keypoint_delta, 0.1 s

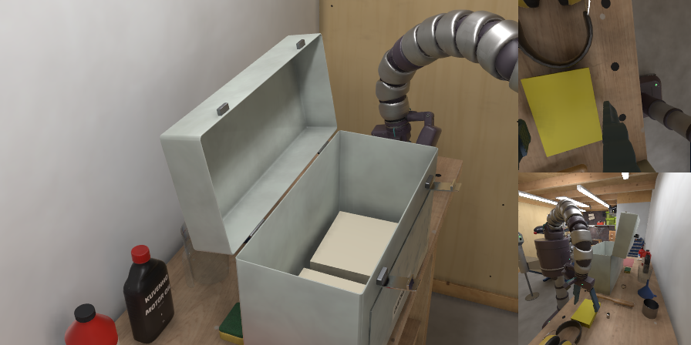R 372 993 1515, 21 97 -10, 88 -23 -41, 116. Camera 1061, -3 52 85, 100 5 0

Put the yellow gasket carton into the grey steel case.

R494519502500500501500500501
